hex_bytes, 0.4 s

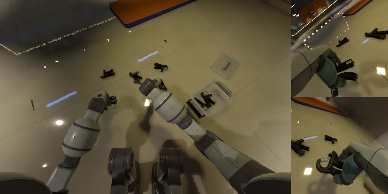R 66 728 365, 0 100 1, 60 0 80, 53, tips 22 18 153, 30 88 154, 6 93 154. L -311 761 267, -1 100 0, 46 0 -89, 52, tips 22 -16 153, 30 -88 154, 6 -88 154. Base. Head 0 69. Camera 917, 0 93 36, 100 0 0

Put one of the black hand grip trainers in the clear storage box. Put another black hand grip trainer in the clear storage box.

92A9A865E800800800AEB800800800800800800800800800B368956057FB7FBB5AAF7800800800800800800800800800800800800800800
